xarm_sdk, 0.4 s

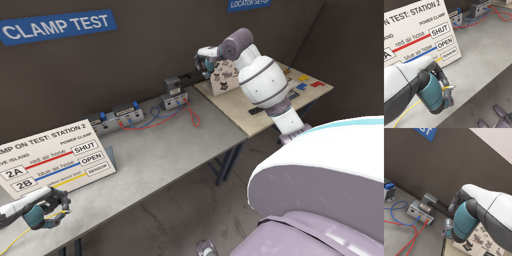R 667 -457 310, 29 1 -96, 96 0 29, 11, tips 24 36 133, 26 81 135, 9 54 93. L 432 285 100, -32 -23 -92, -93 27 25, 0, tips 25 -42 133, 27 -69 135, 8 -56 78. Base. Head -32 49. Camera 106 -42 677, 55 -35 -76, -54 -84 0
right.set_servo_cartesian([666.9, -456.7, 310.1, 162.9, -0.3, 90.0])
right.set_gripper_position(78)
right.move_thumb(23.9, 36.3, 133.1)
right.move_index(25.8, 81.1, 134.9)
right.move_middle(8.9, 54.2, 92.9)
left.set_servo_cartesian([431.6, 285.1, 100.3, 164.6, -17.2, -101.6])
left.set_gripper_position(1)
left.move_thumb(24.7, -42.0, 133.1)
left.move_index(27.2, -68.9, 135.5)
left.move_middle(8.5, -56.3, 78.0)
base.move(0.0, 0.0, 0.0)
head.move(-32.4, 49.2)

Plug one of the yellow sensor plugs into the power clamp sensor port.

right.set_servo_cartesian([667.0, -456.7, 310.1, 162.9, -0.3, 90.0])
right.set_gripper_position(80)
right.move_thumb(24.0, 36.5, 133.2)
right.move_index(25.5, 81.8, 134.8)
right.move_middle(8.9, 54.2, 93.1)
left.set_servo_cartesian([431.6, 285.3, 100.4, 164.6, -17.2, -101.6])
left.set_gripper_position(0)
left.move_thumb(25.5, -50.2, 129.1)
left.move_index(28.3, -61.6, 131.4)
left.move_middle(8.5, -56.2, 78.1)
base.move(-7.4, -66.3, 0.1)
